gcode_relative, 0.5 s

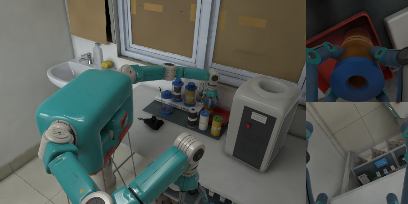R 478 -234 321, 0 0 -100, 0 100 0, 126, tips 0 -73 123, 72 0 123, 0 72 123, -72 0 123. L 458 663 116, 1 -1 -100, -100 -6 -1, 47, tips 0 30 122, 30 0 122, 0 -31 122, -31 0 122. Base. Camera 549 -751 1020, -27 79 -54, 95 33 0

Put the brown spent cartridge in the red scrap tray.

T2 G91 G1 X-0.4 Y0.2 Z13.4 A0.0 B0.0 C0.0 S55.4
T2 M100 (thumb) 0.0 33.3 15.3
T2 M100 (index) 42.9 1.0 23.5
T2 M100 (middle) 3.0 -42.6 22.4
T2 M100 (ring) -43.8 1.0 23.4
